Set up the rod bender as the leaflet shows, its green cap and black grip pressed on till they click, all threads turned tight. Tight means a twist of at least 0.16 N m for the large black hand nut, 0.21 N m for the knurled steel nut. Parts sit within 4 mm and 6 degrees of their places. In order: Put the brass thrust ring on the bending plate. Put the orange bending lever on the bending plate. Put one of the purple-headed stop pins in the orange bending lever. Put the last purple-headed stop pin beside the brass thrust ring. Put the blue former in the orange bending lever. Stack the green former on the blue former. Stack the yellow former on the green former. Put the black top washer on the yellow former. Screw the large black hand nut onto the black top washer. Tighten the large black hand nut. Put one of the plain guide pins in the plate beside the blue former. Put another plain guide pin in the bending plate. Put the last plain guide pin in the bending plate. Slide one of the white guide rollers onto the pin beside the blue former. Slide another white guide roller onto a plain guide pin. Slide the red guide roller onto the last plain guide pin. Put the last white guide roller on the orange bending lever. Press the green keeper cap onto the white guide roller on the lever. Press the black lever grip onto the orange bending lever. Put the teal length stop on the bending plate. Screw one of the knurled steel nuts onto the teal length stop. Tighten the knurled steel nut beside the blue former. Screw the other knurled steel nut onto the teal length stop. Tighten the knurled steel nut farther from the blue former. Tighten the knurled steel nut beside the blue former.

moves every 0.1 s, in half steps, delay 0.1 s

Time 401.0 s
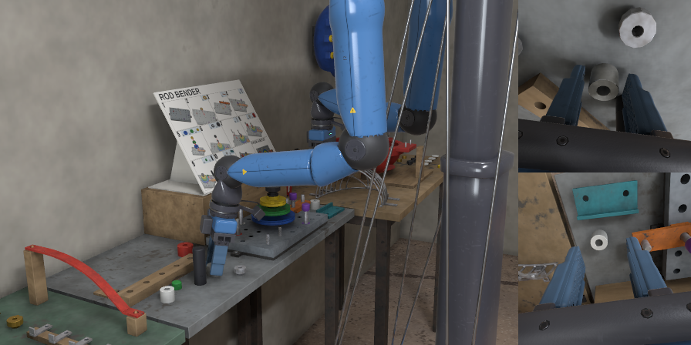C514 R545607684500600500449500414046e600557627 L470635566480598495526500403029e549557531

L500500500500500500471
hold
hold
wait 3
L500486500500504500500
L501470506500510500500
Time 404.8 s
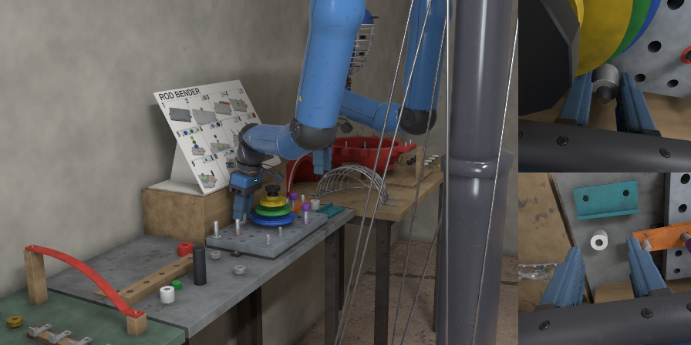C514 R545607684500600500449500414046e600557627 L484628639483598510450500413028e528553562

hold
hold
L500500500500500500513
hold
hold
hold
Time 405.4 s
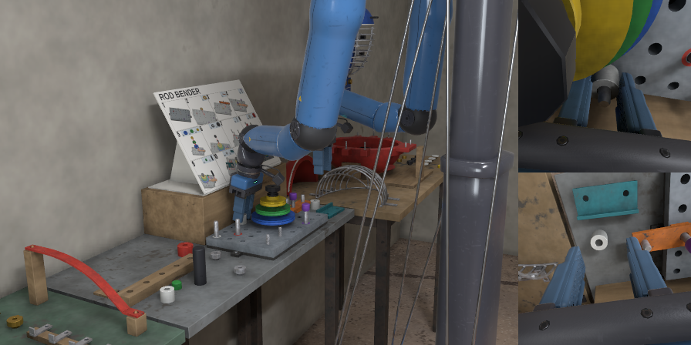C514 R545607684500600500449500414046e600557627 L484628638483598510450500413041e528553562

L500496500
L500484500
L499470497
L494452487
L487440472500500500505
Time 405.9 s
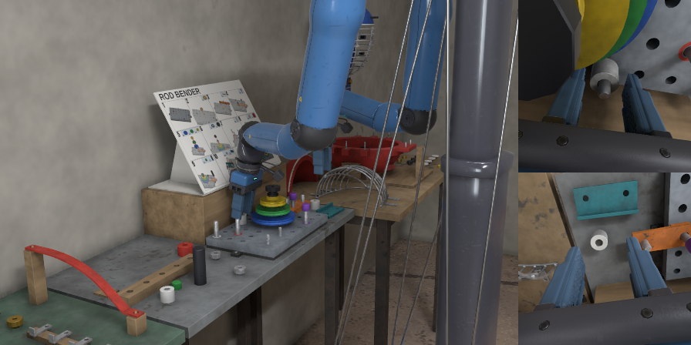C514 R545607684500600500449500414046e600557627 L484623638483598510450500413041e528554560

L472448448
L458462422
L453480409500500500500
L452494406
L449502406
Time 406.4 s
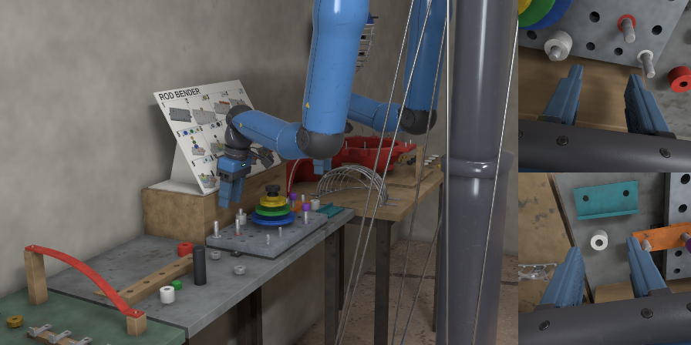C514 R545607684500600500449500414046e600557627 L475612619483598511450501414046e532556547

L451506407
L453510409
L452512406
L453512404
L456514404
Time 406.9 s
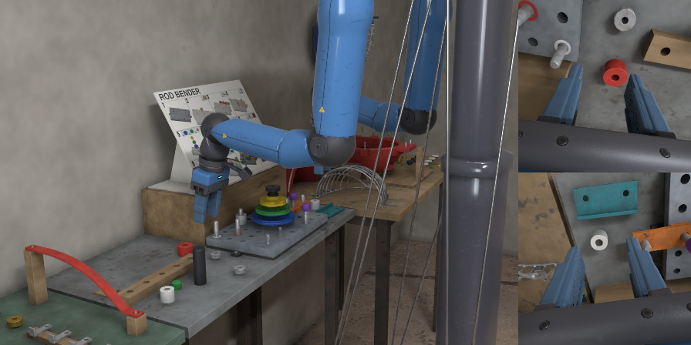C514 R545607684500600500449500414046e600557627 L461615593483598511450501414046e536557539

L459512403
L462512402
L467512401
L473514400
L479514397
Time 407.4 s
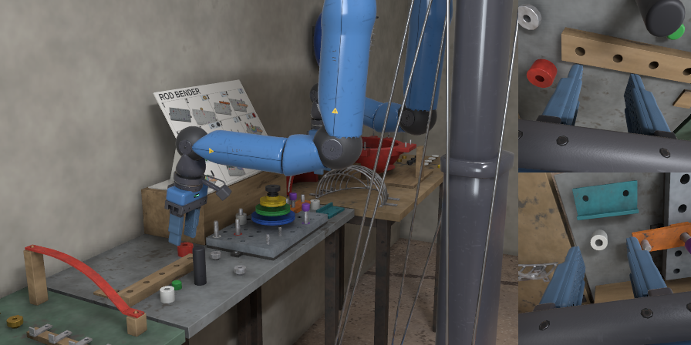C514 R545607684500600500449500414046e600557627 L451618565483598511450501414046e538557537

L488512396
L494514400
L498516410
L498518431
L498518456
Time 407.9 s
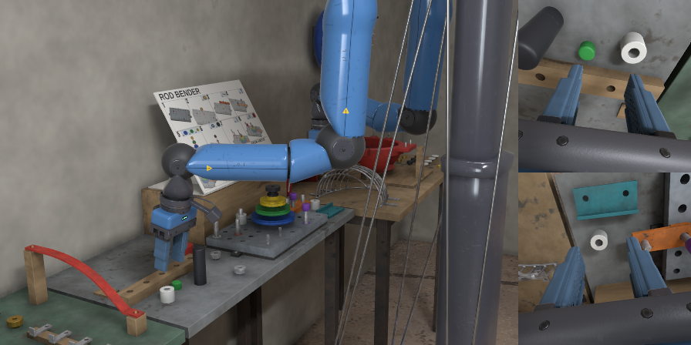C514 R545607684500600500449500414046e600557627 L449622539483598511450501414046e538557536

L500512478
hold
hold
L499498502500502500500
hold
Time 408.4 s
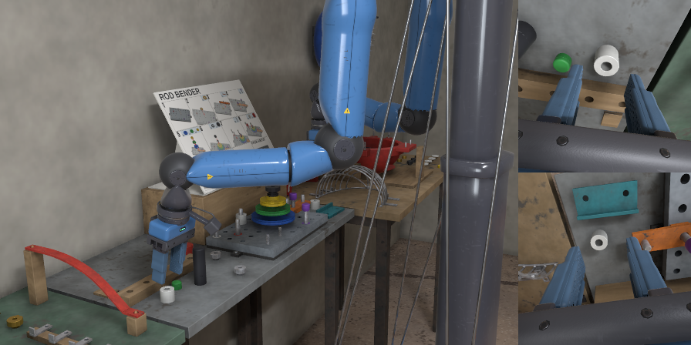C514 R545607684500600500449500414046e600557627 L449624534483598510450500414046e538557536

L500500500
L500502500
L500510500
L498520499
L499532497500498500500
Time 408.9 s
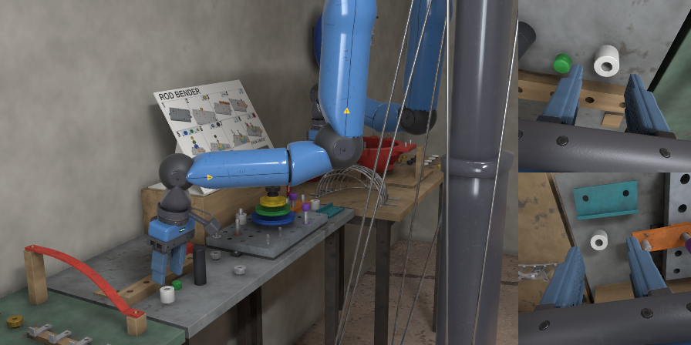C514 R545607684500600500449500414046e600557627 L449626535483598511449500414046e537557536

L499540497
L500536500
L500524500
L500512500
hold
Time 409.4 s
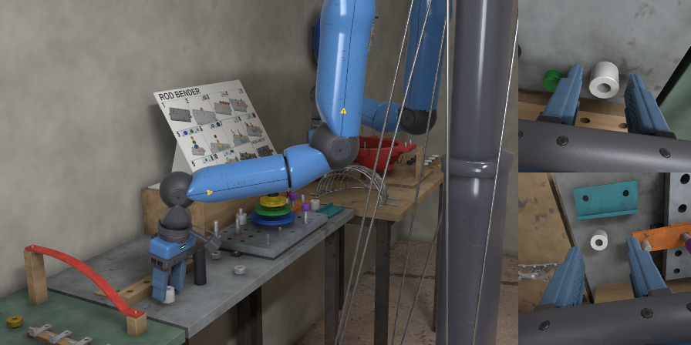C514 R545607684500600500449500414046e600557627 L448635534483598510450500414046e536557536

hold
L500500500500500500460
L501500498500500500460
L500498500500500500460
L502498501500500500462
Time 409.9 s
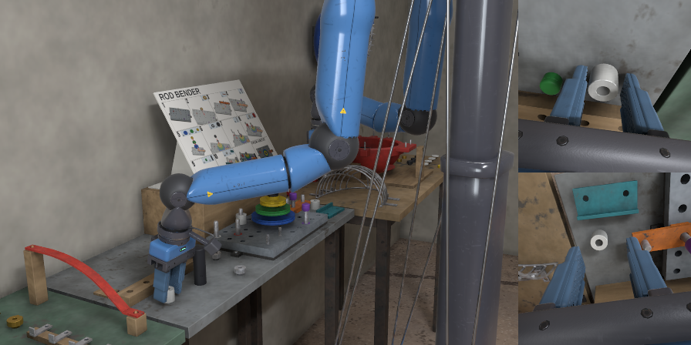C514 R545607684500600500449500414046e600557627 L448635534483598510450500414029e536557536

hold
L500500500
hold
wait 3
L501484503500502500500
L499466509
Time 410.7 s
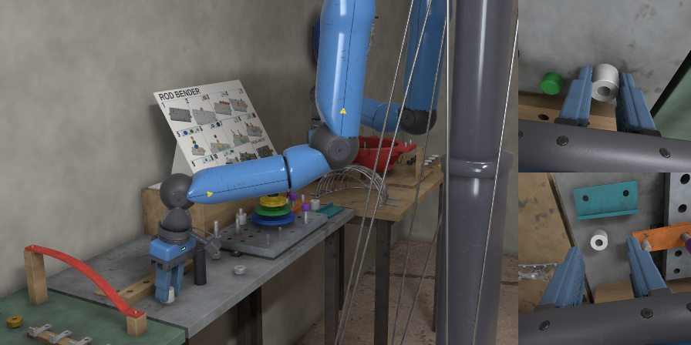C514 R545607684500600500449500414046e600557627 L448633534483598511449500414028e536557536

L495454533500506500500
L492450559500508500500
L489460582500510500500
L491474597500510500500
L503480603500510500500
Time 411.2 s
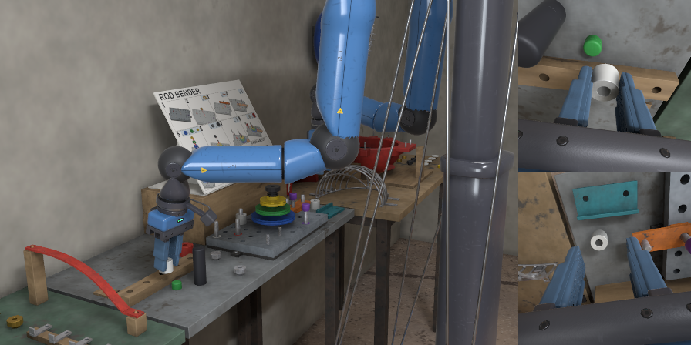C514 R545607684500600500449500414046e600557627 L446623552484598511443499418028e535557537

L517482605502510501500
L528482603503510499500
L534482600501508498500
L540480599501506498500
L544482596503506499500
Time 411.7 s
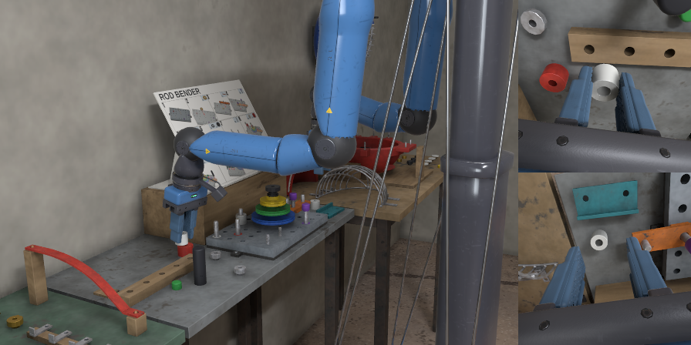C514 R545607684500600500449500414046e600557627 L454617581485598512437499423028e535557539

L545484595503506499500
L545484595500506500500
L544486592500508500500
L543490584501508498500
L533496565501508498500
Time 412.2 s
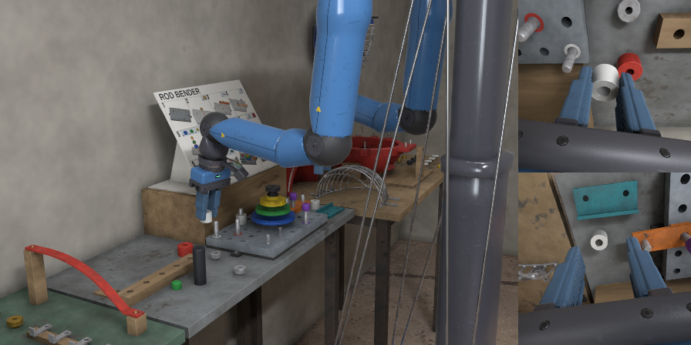C514 R545607684500600500449500414046e600557627 L466613607485598513432499427028e532557543

L522502543501508498500
L508500520
L502500504
hold
hold
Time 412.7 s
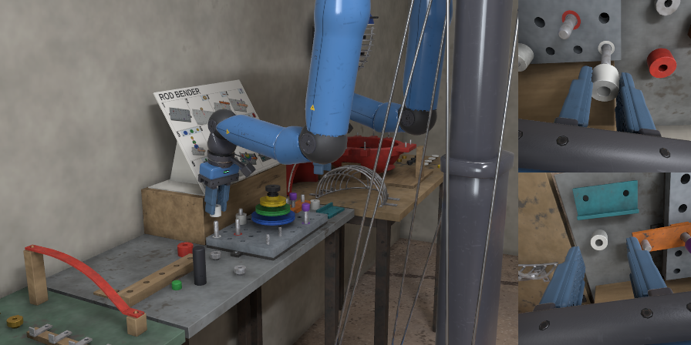C514 R545607684500600500449500414046e600557627 L469614612486598514429500429028e531557546

L500510500
L500522500
L500526500
L500528500
L500538500
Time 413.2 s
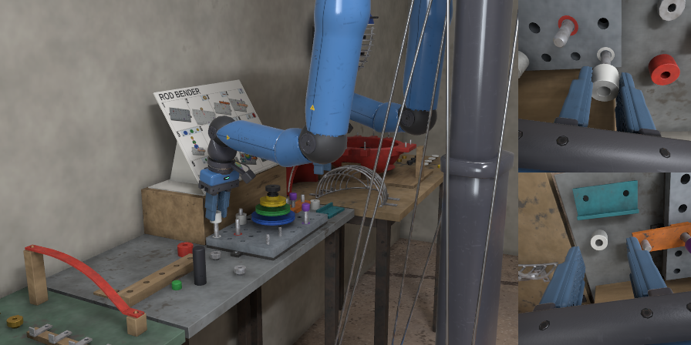C514 R545607684500600500449500414046e600557627 L469619612486598514429500429028e531556546

L501546498
L500538500
L500524500
L500510500
L500502500
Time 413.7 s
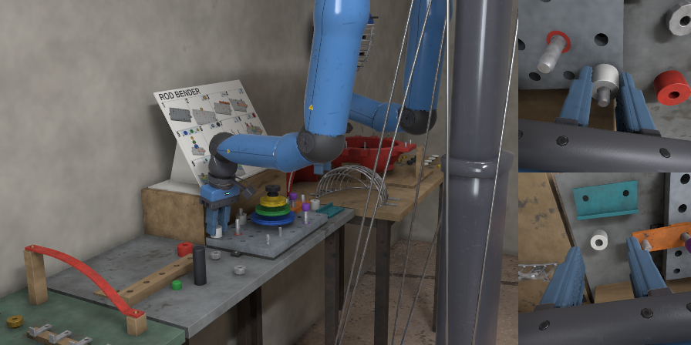C514 R545607684500600500449500414046e600557627 L469628612486598514429500429028e530556546

hold
hold
L500502500500500500513
hold
hold
L500500500
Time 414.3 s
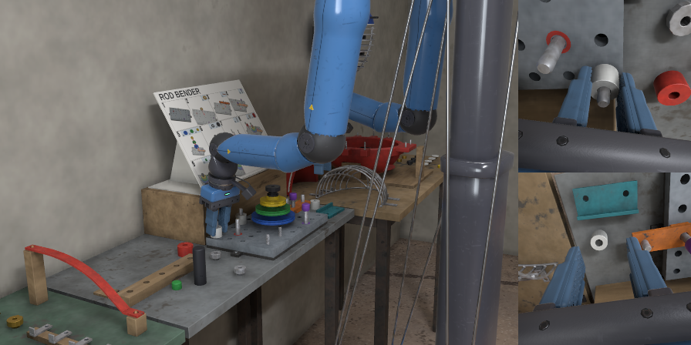C514 R545607684500600500449500414046e600557627 L469628612486598514429500429041e530556546

L500490500
L500478500
L501464496498498499500
L502448487495492497500
L501452469494488494515
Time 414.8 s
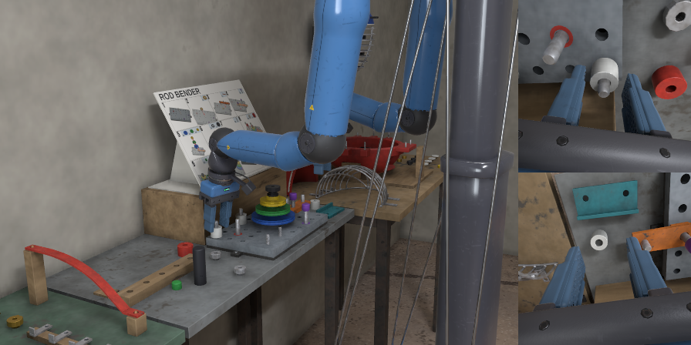C514 R545607684500600500449500414046e600557627 L469622612487598513430500428041e531556546

L498474448493486493500
L483496443492484490500
L458512455492484490500
L438520473492486490500
L425522491494486491500
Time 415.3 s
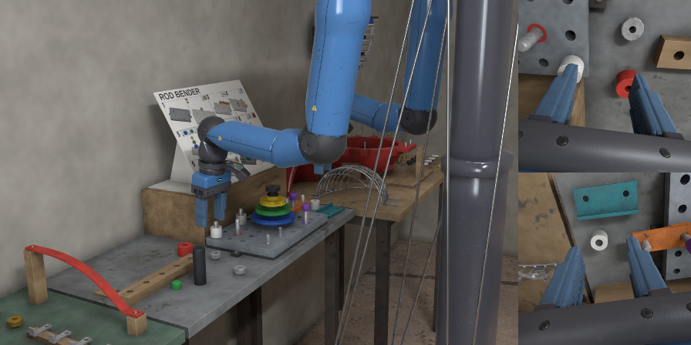C514 R545606684500600500449500414046e600557627 L463619599494600505441500419056e526556547

L431522502494488494500
L455522503494490494500
L478516500496492495500
hold
hold
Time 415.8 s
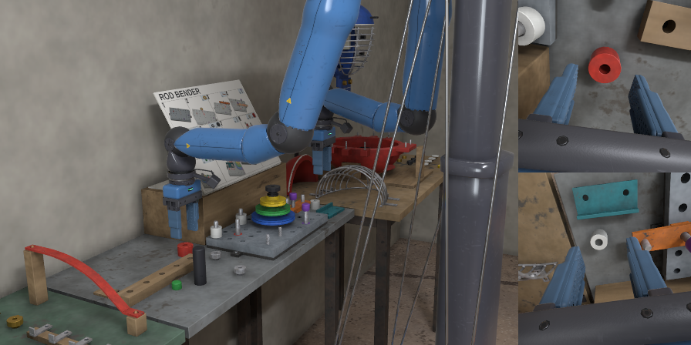C514 R545607684500600500449500414046e600557627 L450624599500600500449500414056e515552554

hold
L500500500
L499506502
L499516502
L499526502
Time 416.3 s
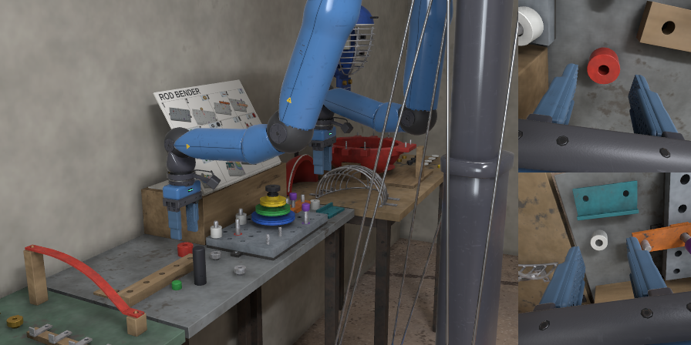C514 R545607684500600500449500414046e600557627 L450625599500600500449500414056e514552554

L502538501
L502540501
L500532500
L500518500
L500506500
